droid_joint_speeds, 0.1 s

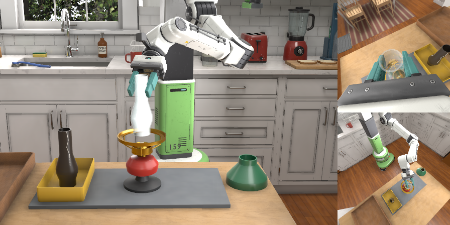R joints -9 69 67 86 -34 -65 143, 940 -383 309, 69 -43 -58, -53 -85 0, 42. Torso joints 494. Camera 2115 -603 575, -93 24 -27, 25 97 1

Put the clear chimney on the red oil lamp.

[-0.03, -0.11, 0.07, -0.05, 0.08, 0.13, 0.01, 0.66, -0.001]
